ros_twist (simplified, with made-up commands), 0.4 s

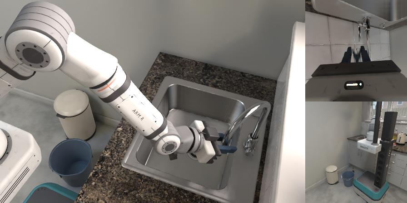R 366 -650 961, 53 -70 -47, 80 60 0, 28. Camera -120 -634 1673, 58 27 -77, 41 -91 -1

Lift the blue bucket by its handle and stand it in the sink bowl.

twist: {linear: {x: -0.077, y: 0.121, z: 0.023}, angular: {x: 0.12, y: 0.04, z: -0.08}}
gripper: {position: 0.045}
